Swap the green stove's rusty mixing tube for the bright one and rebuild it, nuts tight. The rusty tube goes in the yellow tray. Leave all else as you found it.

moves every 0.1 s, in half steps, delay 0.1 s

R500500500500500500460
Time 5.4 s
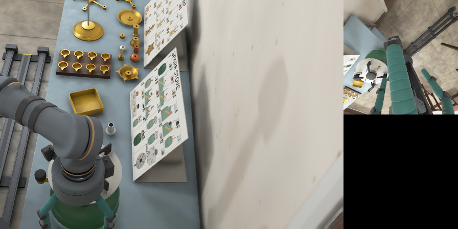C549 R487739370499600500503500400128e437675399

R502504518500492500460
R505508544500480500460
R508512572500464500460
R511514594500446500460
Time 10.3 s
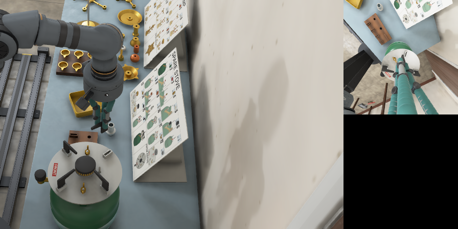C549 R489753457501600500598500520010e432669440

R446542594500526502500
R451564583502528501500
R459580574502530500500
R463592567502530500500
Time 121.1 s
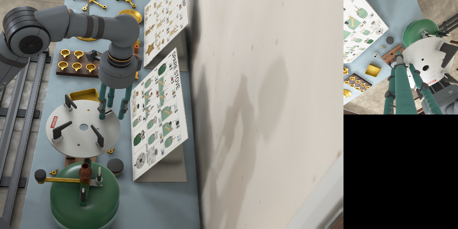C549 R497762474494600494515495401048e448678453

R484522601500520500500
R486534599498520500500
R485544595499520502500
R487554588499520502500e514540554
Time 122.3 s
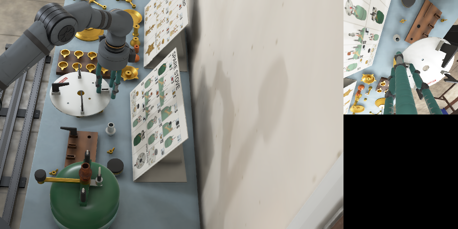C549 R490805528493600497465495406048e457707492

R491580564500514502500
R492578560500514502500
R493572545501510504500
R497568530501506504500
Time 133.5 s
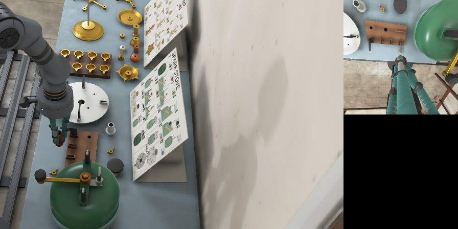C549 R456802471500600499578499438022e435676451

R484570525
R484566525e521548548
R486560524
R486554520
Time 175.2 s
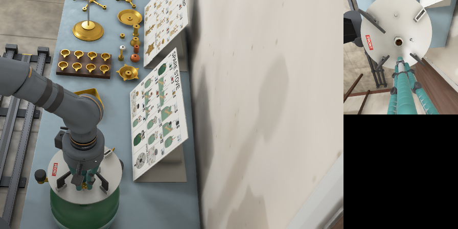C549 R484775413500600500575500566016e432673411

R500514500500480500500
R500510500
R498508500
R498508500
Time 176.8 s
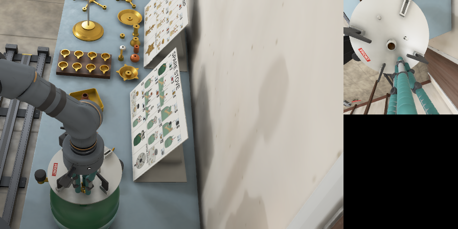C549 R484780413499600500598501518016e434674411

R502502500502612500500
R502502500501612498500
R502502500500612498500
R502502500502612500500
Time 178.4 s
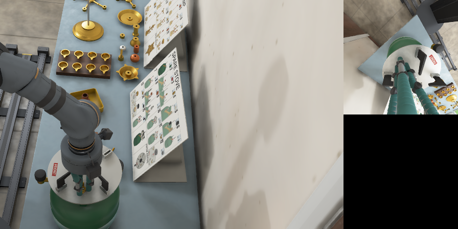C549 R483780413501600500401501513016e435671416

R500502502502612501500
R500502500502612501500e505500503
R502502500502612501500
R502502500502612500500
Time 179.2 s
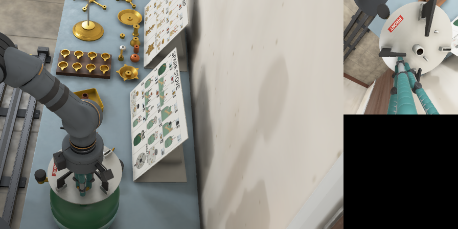C549 R484780414500600499501501600016e436670419

hold
R500502500502498500511
hold
hold
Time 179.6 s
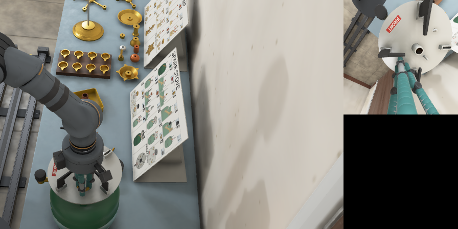C549 R484780414500600499503501600019e436671419

hold
R500496500
R500480500
R500466498500492500500
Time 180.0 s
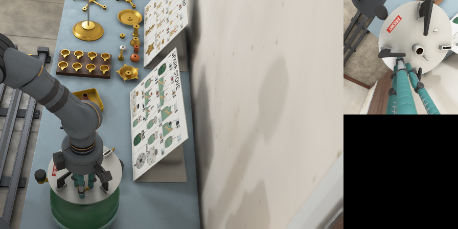C549 R484779414500600500502500600027e435670419

R500474498500452500500
R502490500500410500500
R502502500498390500500
R500502500498386500500e498506484
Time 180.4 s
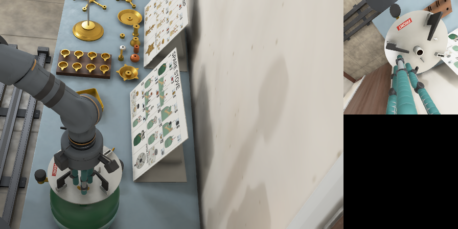C549 R484775413500600500457500590027e433670418

R500500500500388500500
R498500499500388500500
R500500500500388500500
R502500501500386500500
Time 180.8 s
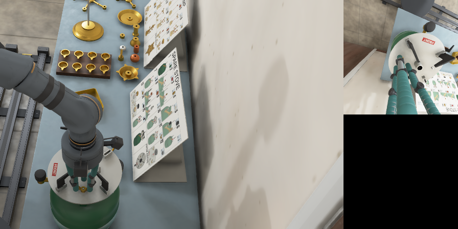C549 R484775413500600499403500525027e433671415

R500500500500386500500
R500500498500388500500
R500500500500388500500
R500500500500388500500
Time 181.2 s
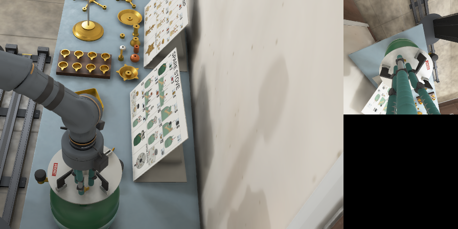C549 R484775413500600499419500442027e432671414

R500500500500386500500
R500500500500388500500
R500500500500386500500
R500500500500386500500
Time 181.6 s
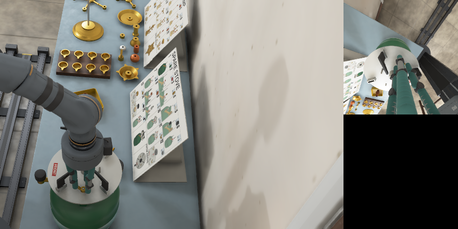C549 R484775413500600500492500400027e432672413

R500500500500386500500
R500500500498388500500
R500500500498388500500
R500500500500388500500
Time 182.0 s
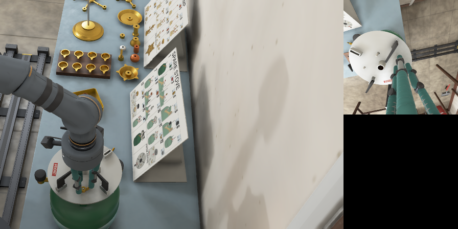C549 R484775413500600500571500430027e432672412

R500500500500386500500
R500500500500388498500
R500500500500388498500
R500502500498394500500
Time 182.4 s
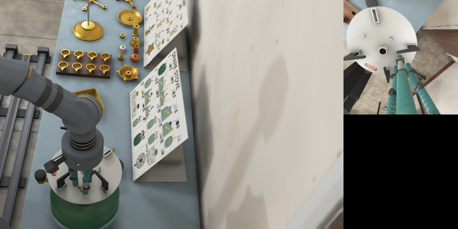C549 R484775413500600500600500509027e431673411

R501520498498434500500
R501536498500478500500
R500526498
R500508498
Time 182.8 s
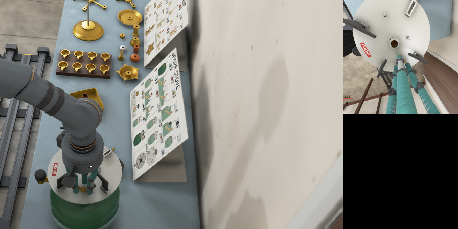C549 R484780413500600500588500548027e433674411

hold
hold
R500500500500500500482
hold
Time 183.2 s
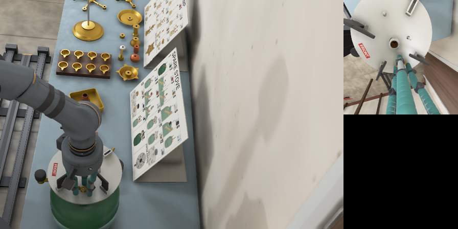C549 R484780413500600500588500548027e433674411

hold
hold
hold
hold
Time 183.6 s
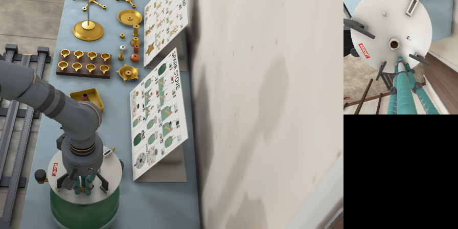C549 R484780413500600500588500548017e433674411

hold
hold
R500498500498508500500
R500498500500548500500
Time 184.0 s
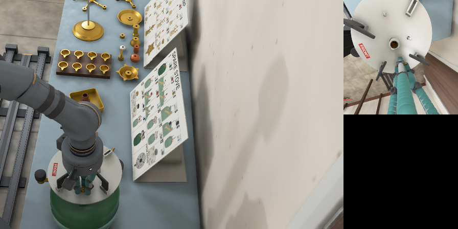C549 R484780413500600500588500548016e433674411

R500498500500592500500e498502499
R500498500500610500500
R500498500500614500500
R500500500500614502500
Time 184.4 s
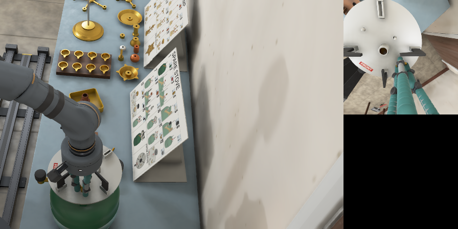C549 R483781413501600500598499481016e433674411

R500500500500614502500
R500500502502612501500
R500500502502614501500
R500500502502614501500
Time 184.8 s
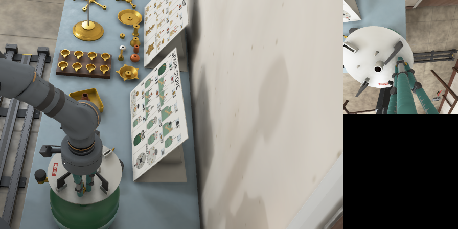C549 R483781413500600500549500413016e434673412

R500500502502614501500
R502500501502614500500e500500498
R502500501502614500500
R502500501502614500500
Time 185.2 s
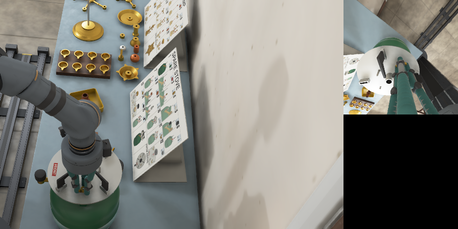C549 R483781414500600499464499407016e434673413

R502500501502614500500
R502500500504614499500
R502500500504614499500
R502500500502612500500
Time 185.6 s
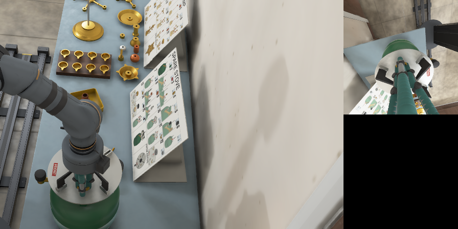C549 R483781414500600500405499468016e435672414

R502500500502614500500
R502500500502614500500
R501500498502614500500e498500500
R501500498501614498500
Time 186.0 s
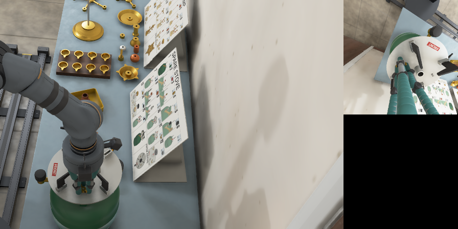C549 R484781414499600500415500552016e436672416

R501500498501612498500
R501500498502612500500
R500500498502606500500
R500500498500566498500
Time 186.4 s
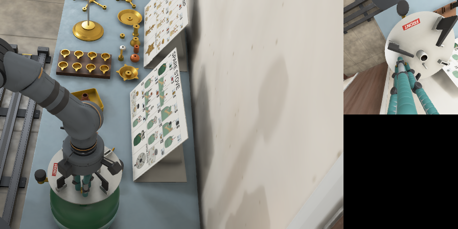C549 R484781413499600500484499599016e436671417

hold
hold
hold
R500500500500500498511
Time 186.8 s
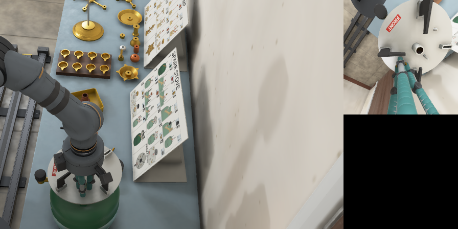C549 R484781413499600500503500600016e436671418

hold
hold
R500500500
R500490500
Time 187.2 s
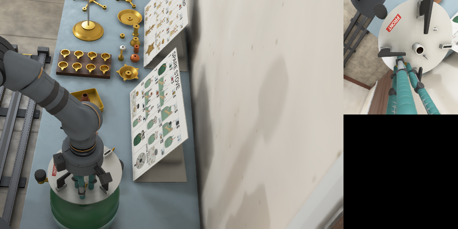C549 R484781413500600500504500600027e436671417

R498470500
R499466502500474500500
R499482502498428500500
R500498500498396500500
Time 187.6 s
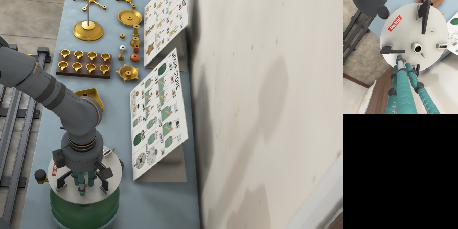C549 R484775413500600500488500599027e433670418

R501502498500388500500
R500500498500388500500e498504482
R498500500500386500500
R500500500500386500500
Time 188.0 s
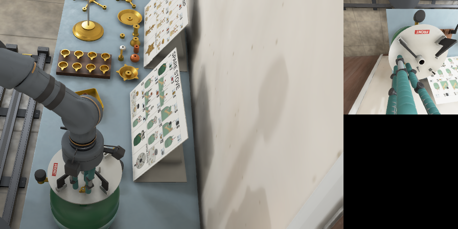C549 R484775413500600500424500564027e433670416

R502500500500388500500
R500500500500386498500
R498500500500386498500
R500500500500388500500
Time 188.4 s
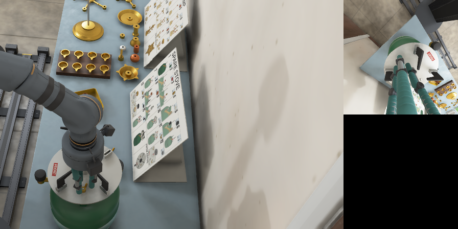C549 R484775413500600500402500482027e432671414

R502500500500388500500
R502500500500386500500
R500500500498386500500
R498500500498386500500
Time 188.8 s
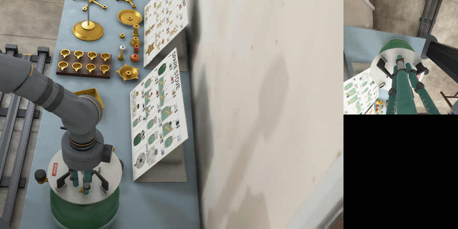C549 R484775413500600500460500408027e432672413

R500500500500388500500
R500500500500388500500
R500500500500388500500
R500500500500386500500
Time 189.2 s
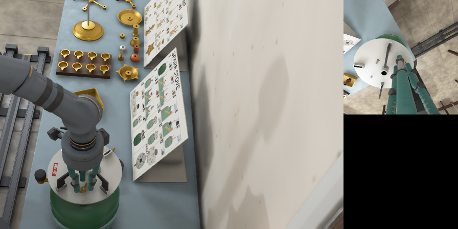C549 R484775413500600500534500406027e432672412

R500500500500386500500
R500500500498386499500
R500500500498386499500
R500500500500386500500
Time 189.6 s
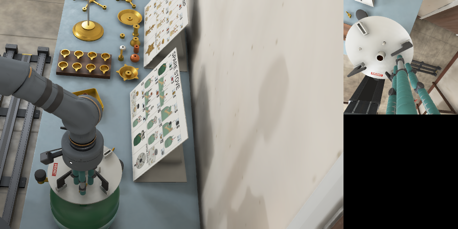C549 R484775413500600500597500477027e431673411

R500500500500388500500
R500510500500412500500
R498530500498460500500
R498534500
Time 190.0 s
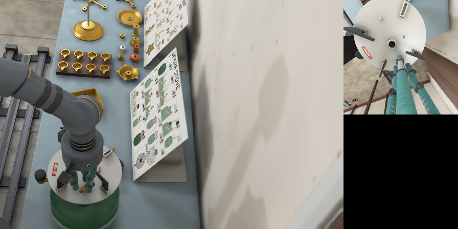C549 R484777413500600500589500546027e433674411

hold
R500502500
hold
hold
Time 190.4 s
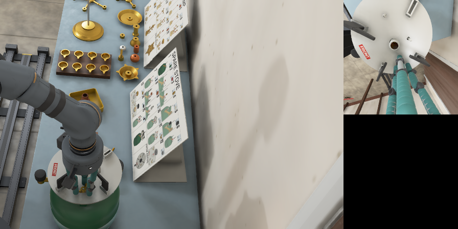C549 R483781413500600500588500547027e433674411

R500500500500500500482
hold
hold
hold
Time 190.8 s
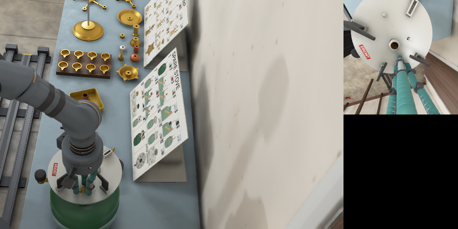C549 R483781414500600500588500547018e433674411

hold
hold
hold
hold
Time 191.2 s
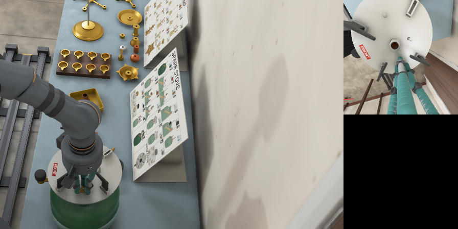C549 R483781414500600499588500547016e433674411

R500500500502526500500e499506494
R502500500502572500500
R502500500502602501500
R502500500502612501500
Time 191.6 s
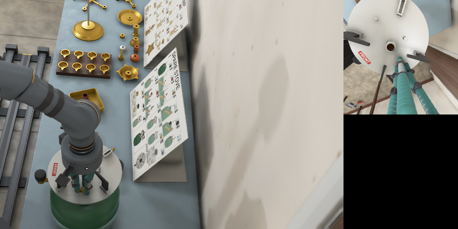C549 R483781414500600499599500513016e433675411

R502500500504614499500
R502500500504612499500
R502500500502612500500
R502500500502612500500
